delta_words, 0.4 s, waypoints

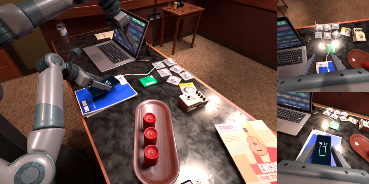R -181 482 553, 51 74 45, 66 0 -75, 73. L -45 339 678, 34 92 21, 54 -1 -84, 60. Camera 560, -1 70 71, 100 2 0

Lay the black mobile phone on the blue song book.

R left 1 down 44 away 4 cw 2 close 10 L right 10 up 10 away 8 tipaway 1 cw 2 tipright 1
